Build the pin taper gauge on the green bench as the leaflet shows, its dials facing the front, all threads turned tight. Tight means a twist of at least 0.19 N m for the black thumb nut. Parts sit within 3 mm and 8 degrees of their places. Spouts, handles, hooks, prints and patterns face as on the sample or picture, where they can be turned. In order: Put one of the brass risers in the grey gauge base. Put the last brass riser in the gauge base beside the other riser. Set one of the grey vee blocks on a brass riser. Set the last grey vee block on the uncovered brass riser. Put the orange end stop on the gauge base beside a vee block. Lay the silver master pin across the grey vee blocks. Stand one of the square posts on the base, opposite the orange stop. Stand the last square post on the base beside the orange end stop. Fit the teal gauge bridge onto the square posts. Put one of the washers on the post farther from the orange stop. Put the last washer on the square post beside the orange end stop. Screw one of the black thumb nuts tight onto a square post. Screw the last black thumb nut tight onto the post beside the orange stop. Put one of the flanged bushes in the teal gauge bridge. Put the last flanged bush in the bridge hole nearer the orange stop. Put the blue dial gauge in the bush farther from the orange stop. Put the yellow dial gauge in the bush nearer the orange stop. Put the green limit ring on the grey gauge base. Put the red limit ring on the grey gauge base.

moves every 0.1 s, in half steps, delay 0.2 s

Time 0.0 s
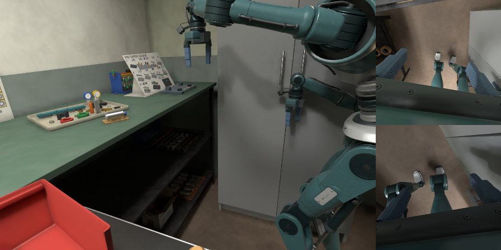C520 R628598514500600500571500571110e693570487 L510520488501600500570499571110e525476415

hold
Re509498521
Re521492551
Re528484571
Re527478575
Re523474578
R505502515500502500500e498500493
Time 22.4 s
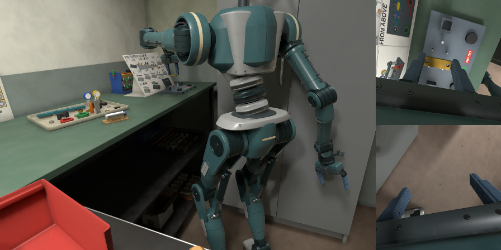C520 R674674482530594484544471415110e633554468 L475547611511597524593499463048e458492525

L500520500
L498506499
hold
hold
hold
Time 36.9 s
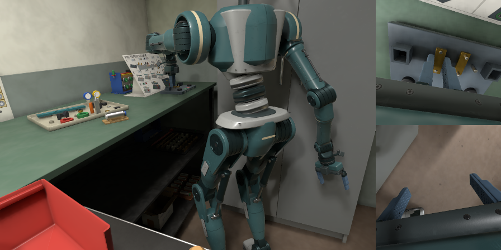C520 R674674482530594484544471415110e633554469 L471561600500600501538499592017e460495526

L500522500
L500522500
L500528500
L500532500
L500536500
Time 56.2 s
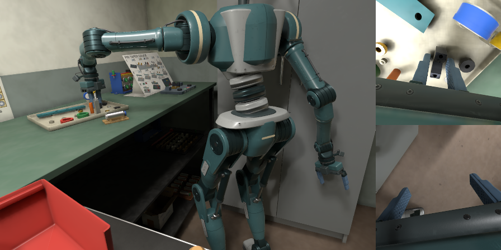C520 R674674482530594484544471415110e633554469 L383565510500600500540500591029e422493450

hold
hold
hold
hold
L500500500500500500492
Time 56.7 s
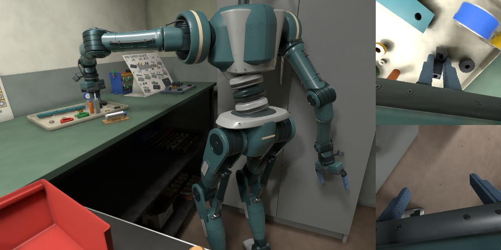C520 R674674482530594484544471415110e633554469 L383566510500600500540500591017e422493449

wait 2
L500484500
L504466501
L516446515
L531438529
L551446552
L564464566e498484533
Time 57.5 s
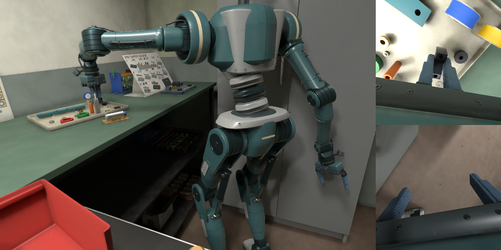C520 R674673482530594484544471415110e633554469 L387554515500600501540499592017e422491449

L572478573e497482546
L576486575500498500500
L576492575
L576496575
L575496577
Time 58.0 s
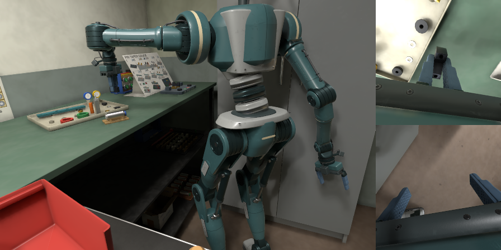C520 R674673482530594484544471415110e633554469 L407549535500600500540500592017e422488461

L575494577
L576494575e513490572
L576496575e518486574
L576496575
L574494574
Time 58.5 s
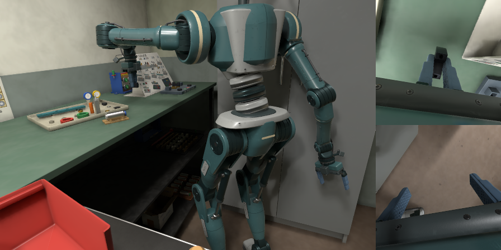C520 R674673482530594484544471415110e633554469 L426549554500600500540500592017e425485480

L574494574
L573494576
L575494577502498501500e546496580
L576496575e552492576
L576498575
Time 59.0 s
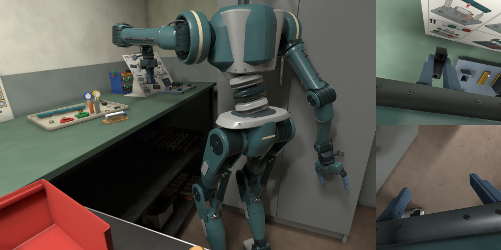C520 R674673482530594484544471415110e633554469 L448547577500600500539500592017e435485501

L575500577
L574508574
L571518571
L552534553
L530542533
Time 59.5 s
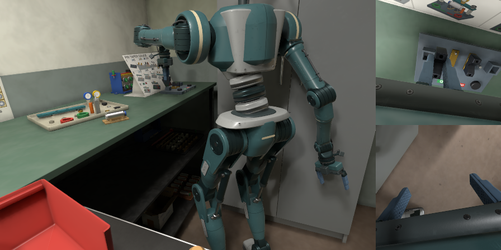C520 R674674482530594484544471415110e633554469 L468550597500600500539500592017e454488522

L511532515
L503516503
L500504500
hold
hold
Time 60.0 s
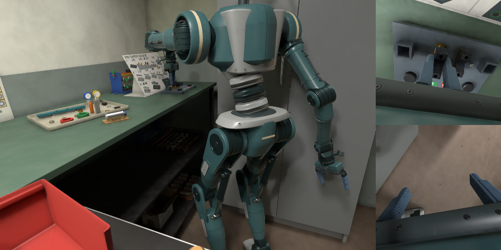C520 R674674482530594484544471415110e633554469 L471556600500600501539499592017e460492526

L498500499
L498502499499498497500
L500506500
L500508500500500500500
L500510500
L500510500
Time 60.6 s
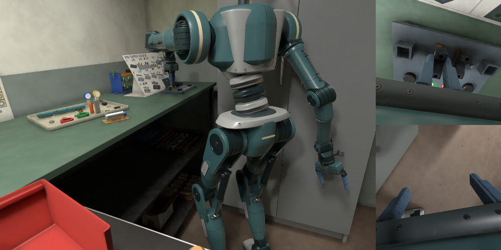C520 R674674482530594484544471415110e633554469 L471558600501600501538499592017e460493526

L500514500
L500516500
L500516500e503498503
L500516500e502502501
L500514500e500508500
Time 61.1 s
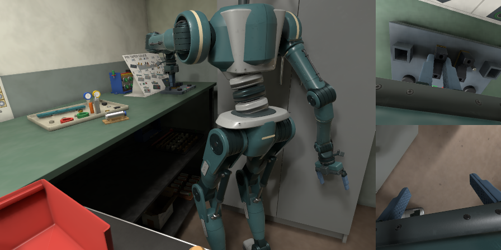C520 R674674482530594484544471415110e633554470 L471560600501600501538499592017e460493526

L500520500e502508501
L500524500
L500530500
L499502502
R500498500
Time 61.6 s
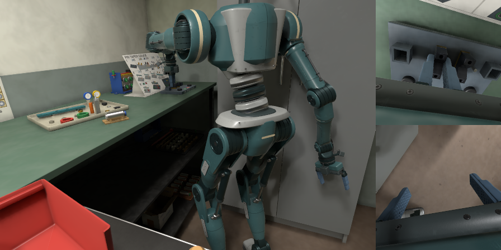C520 R674674482530594484544472415110e633554470 L471560600501600501538499592017e460493526

hold
hold
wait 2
R500500500 L500500500
L500496500
hold
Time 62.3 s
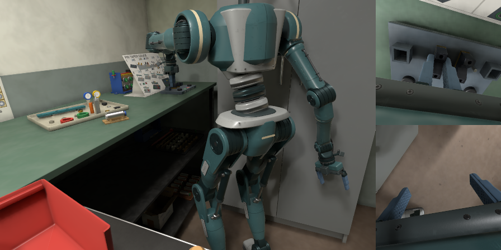C520 R674673482530594484544471415110e633554470 L471560600501600500538499592017e460493526

hold
L500496500500500500510
L500496500500500500508
hold
L500502500
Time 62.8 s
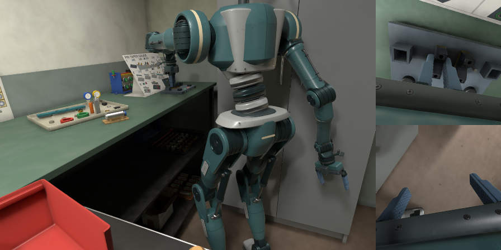C520 R674673482530594484544471415110e633554470 L471560600501600501538499592025e460493526

hold
hold
hold
Re502504484 L500484500
L499466497500502500500
L490452481500508500500
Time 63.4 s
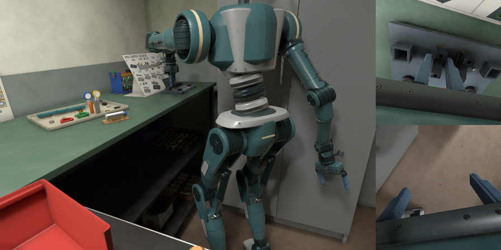C520 R674674482530594484544471415110e633554469 L471558600501600501538499592025e460493526

L478448463501516503497
L468464445501526503500
L463480434501532503500
L463490430501534503500
L463492430501534503500e442482434
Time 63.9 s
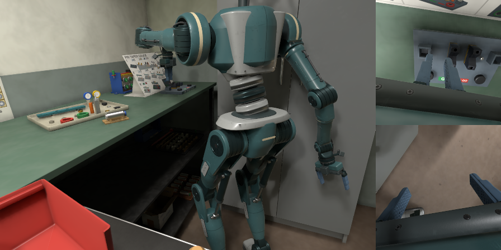C520 R674673482530594484544471415110e633554468 L464548587499600502557499582022e446487516

L460496431501534503500
L460498431501534503500
L460500433503532503500
L459498435503532503500
L457498434501534503500
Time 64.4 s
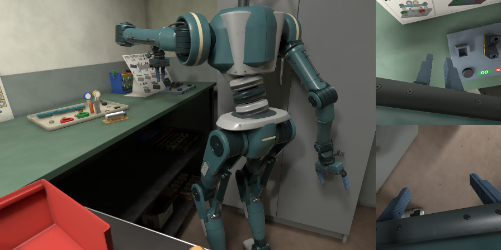C520 R674673482530594484544471415110e633554468 L453547568497600506580499560022e432485496

L457498434501534503500
L455500435504534501500
L455500435504534501500e478502418
L454500437502534501500
L455498439502532501500
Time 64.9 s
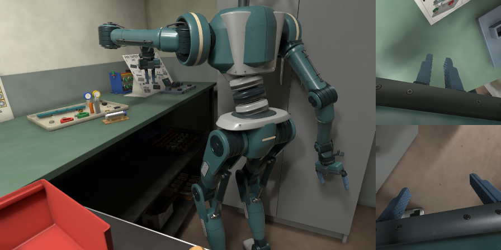C520 R674673482530594484544471415110e633554468 L441546550498599511595499531022e423486474

L454500437504532501500
L453498439504534501500
L451498438504534501500
L452498441503534499500
L452500441503534499500
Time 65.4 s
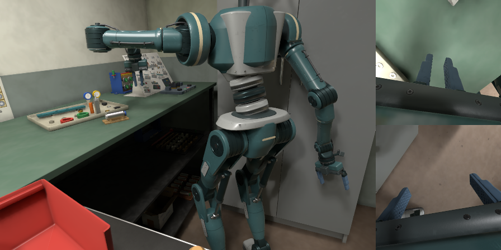C520 R674673482530594484544471415110e633554468 L428546533501599515600499500022e422490452

L450500442504534500500
L448498441504534500500
L448498441503534499500
L447500443503534499500
L446500445503536499500
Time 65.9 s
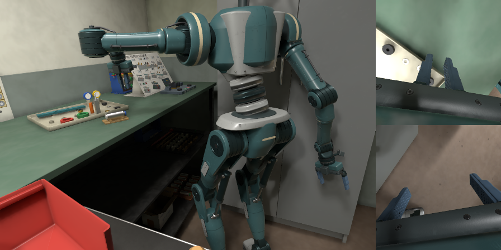C520 R674673482530594484544471415110e633554468 L414545517507598517595499468022e425493435

L446498445504534500500
L446498445504534500500
L444500446503534499500
L444502446503534499500
L444506446503534499500
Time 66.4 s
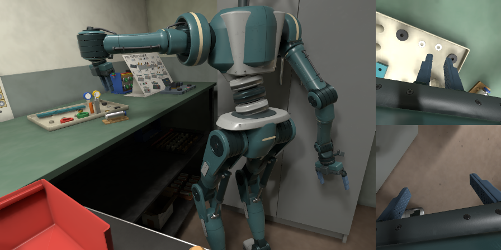C520 R674673482530594484544471415110e633554468 L401545503513598518582499443022e428495427

L445508448503534497500
L451514455501530496500
L462520466501524498500
L479522481500514500500
L492516493
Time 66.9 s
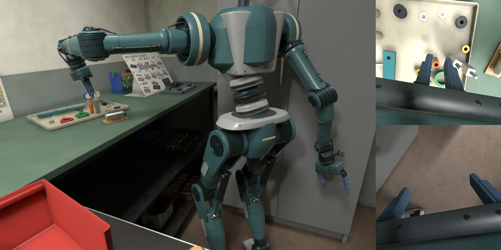C520 R674673482530594484544471415110e633554468 L387549489521597515562499421022e428495428

L499510497
L500504500
hold
hold
L502510501502500501500
L503524499
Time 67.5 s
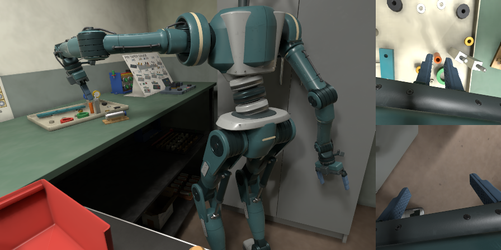C520 R674673482530594484544471415110e633554468 L386551489521597515561499421022e428495428

L501532498
L500532500
L499524502
L500514500
hold
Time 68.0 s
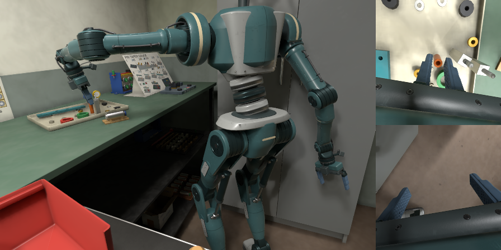C520 R674673482530594484544471415110e633554468 L387558489520597516561500421022e428495428

hold
L500500500500500500485
hold
hold
hold
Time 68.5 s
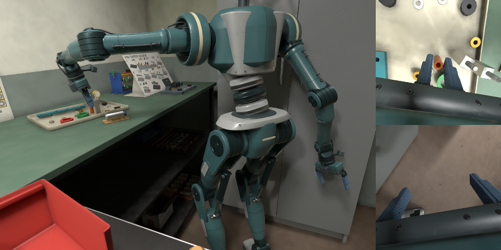C520 R674673482530594484544471415110e633554468 L387558489520597516561500421015e428495428

hold
hold
L500484500
L499464502
L502438507
L507420516
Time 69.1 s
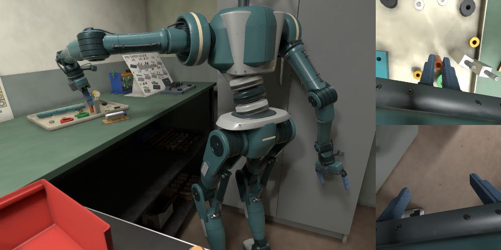C520 R674673482530594484544471415110e633554468 L387553489520597516561500421014e428495428

L513416537499496502500
L521422562500494500500
L528442582500492500500
L532460594500490500500
L534478599500490500500
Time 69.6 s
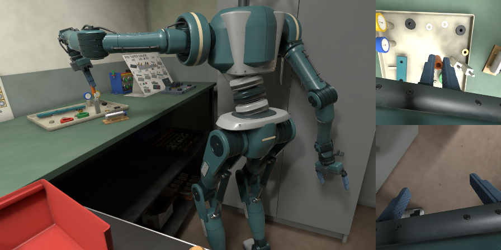C520 R674673482530594484544471415110e633554468 L391535502519597517564500423014e426493434

L537488603500490500500
L542494602500490500500
L545494599500490500500e493482566
L548496598503490499500e495482569
L548494596502490501500
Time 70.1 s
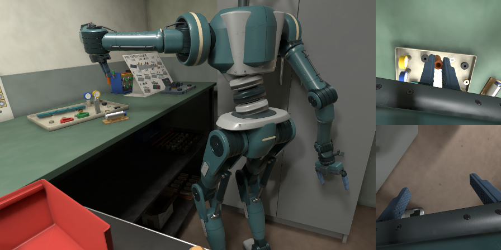C520 R674673482530594484544471415110e633554468 L403531532517597518572500431014e422490452

L553496594500490500500
L556496593500490500500
L557496591502490501500
L561496590502490501500
L565496587500490500500
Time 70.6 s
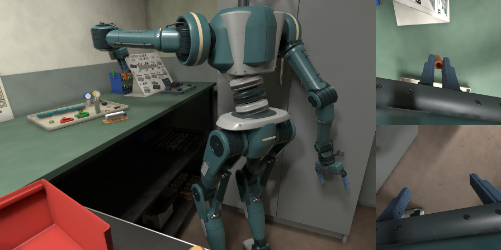C520 R674673482530594484544471415110e633554468 L416530556516597520578500437014e423487472

L565494586500490500500e525484574
L568494585502490501500
L569494583502490501500
L574498580500490500500
L575496577500490500500
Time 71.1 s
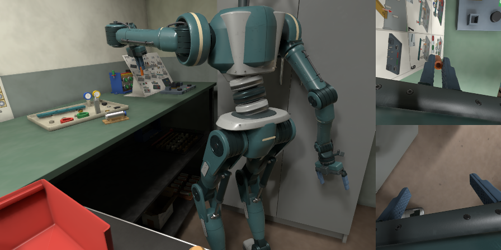C520 R674673482530594484544471415110e633554468 L436529581514597521584500445014e430484493

L578496576503490499500e548486568
L580496574503490499500e555488569
L582496571500490500500e562496567
L583502567500490500500e567496565
L584514565502490501500
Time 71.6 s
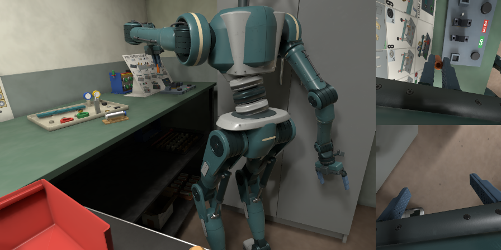C520 R674673482530594484544471415110e633554468 L456528600512597522588500453014e445482513

L581526562502490501500
L571550554500492500500
L556568543500494500500
L535574526500496500500
L515564512
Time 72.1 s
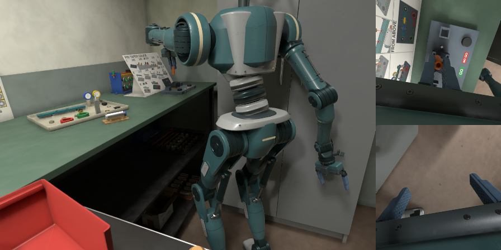C520 R674673482530594484544471415110e633554467 L477540616510597523592500461014e464488528

L505542504
L502520501
hold
hold
hold
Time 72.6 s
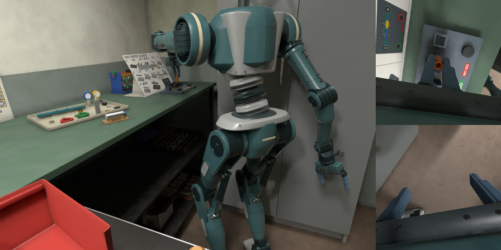C520 R674673482530594484544471415110e633554467 L478548617510597523592500461014e466493529

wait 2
L498502499501498498500
L498506499
L498508499
L500510500
L500512500
L500512500
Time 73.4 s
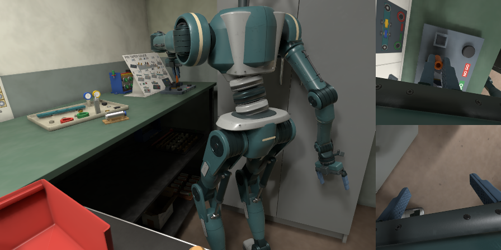C520 R674673482530594484544471415110e633554467 L478549617510597524592499462014e466494529

L500512500
L500514500
L500514500
L500514500
L500516500500500500500
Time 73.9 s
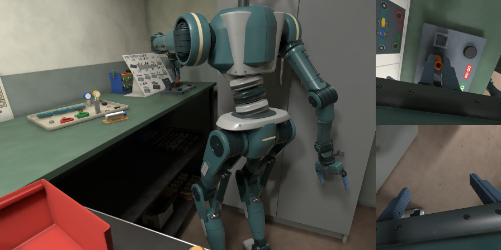C520 R674673482530594484544471415110e633554467 L478552617510597524592499462014e466495529

L500516500
L498516499
L500516500e501500498
L500516500
L500520500
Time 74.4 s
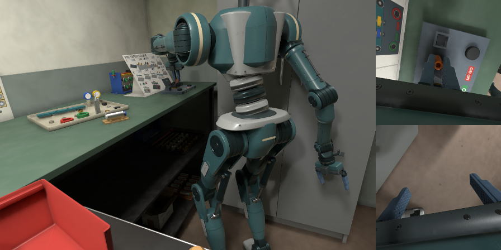C520 R674673482530594484544471415110e633554468 L478555617511596524592499462014e466496529

L500524500
L500530500
L500534500
L499504502
hold
hold
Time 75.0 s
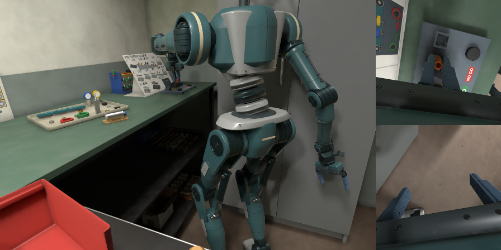C520 R674674482530594484544472415110e633554468 L478555617510596525593500462014e466496529

L500504500502500501500
hold
hold
L498500499
L498498499
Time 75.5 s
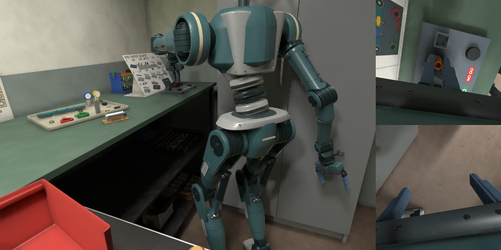C520 R674673482530594484544471415110e633554468 L478555617510596524592500462014e465496529

hold
hold
L500498500500500500510
hold
hold
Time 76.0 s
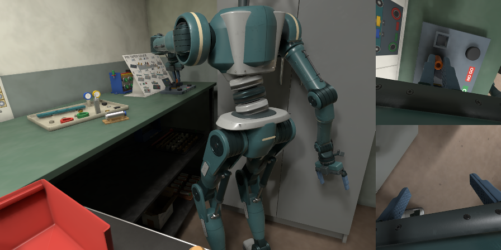C520 R674673482530594484544471415110e633554468 L478555617511596524592499462022e465496529

hold
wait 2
L500484500
L500468496500498500500
L490456481497490501500
L480454464497482501515
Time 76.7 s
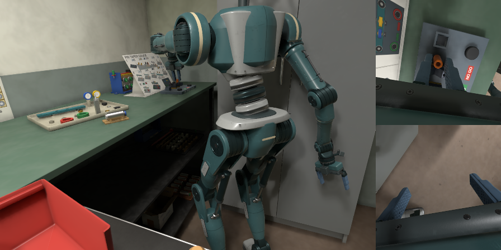C520 R674673482530594484544471415110e633554468 L478551616511596524593499462024e464494528

L469466447498474499500
L465482435496470499500e430472449
L462494432494468498500
L464498432494468498500
L464500432496466499500
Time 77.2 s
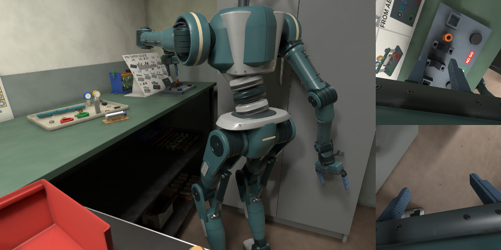C520 R674674482530594484544471415110e633554468 L470544602505597523599498485039e448487517

L464502432496466499500
L465502430496468499500
L467502431496468499500
L467502431495466496500
L469502432495466496500e468492445
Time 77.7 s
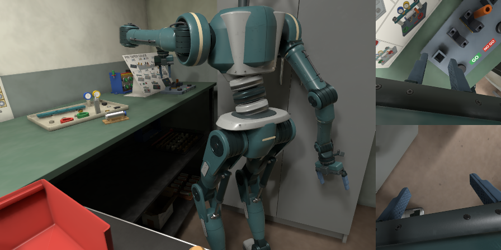C520 R674673482530594484544471415110e633554468 L461544583499598521599497517039e435485502

L469502430496468499500e471490443
L469502430496468499500
L469504430497468497500
L471504431497468497500
L472502429497466497500
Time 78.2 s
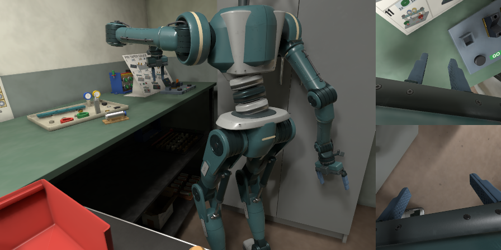C520 R674674482530594484544471415110e633554468 L452544564496598518588495546039e427485485

L472502429497466497500
L474504430498468495500
L474504430498468495500
L475502428499468497500
L476502429499468497500
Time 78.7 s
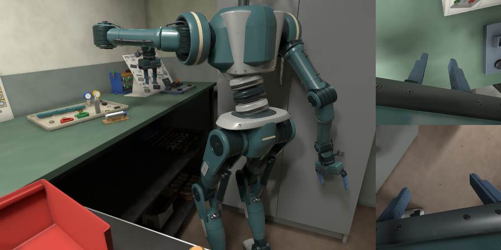C520 R674673482530594484544471415110e633554468 L445545545495599514570493572039e422487467

L476502429499466497500
L476502429500466496500
L478502429500468496500
L479502427498468495500
L479502427500468496500
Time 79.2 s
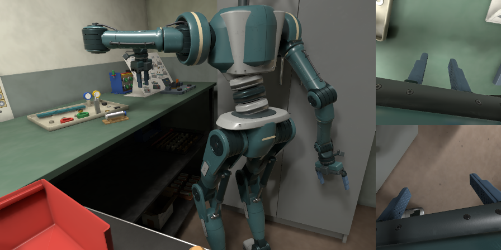C520 R674673482530594484544471415110e633554468 L438545523494599512541492591039e423490446

L479502427499468497500
L479502427499468497500
L481504428501466496500
L483504429501466496500e539526427
L483502429500468496500e540532430
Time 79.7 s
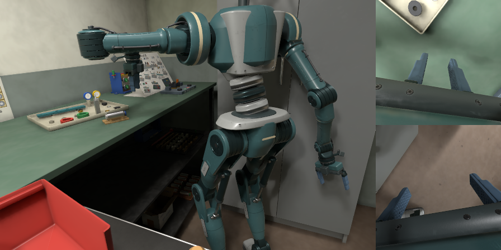C520 R674673482530594484544471415110e633554468 L433546505494599510514490599039e430495425

L483502429501468496500e547526430
L483502427501468496500e551522434
L484502425501468498500e556522440
L483502427501466498500e557520443
L485506428501466496500e560518446
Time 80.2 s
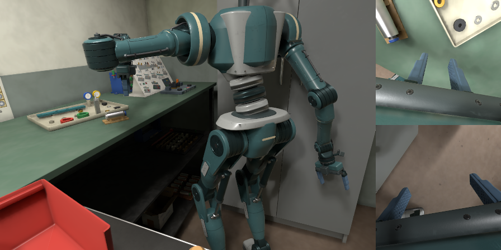C520 R674673482530594484544471415110e633554468 L428546483494599510479489597039e443502406

L488506427501468496500e565524448
L485508428503468499500
L485512430503468499500
L487518439503472499500
R500500500 L488524453501478498500
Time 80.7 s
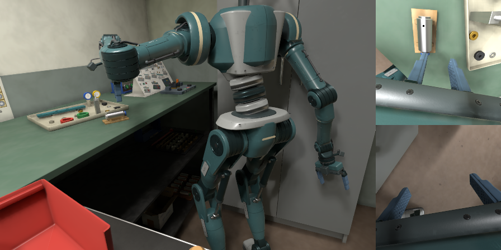C520 R674674482530594484544471415110e633554468 L425548465493599510453488587039e461507393

L493522474501488498500
L497516492500496500500e510510495
L498508499
hold
hold
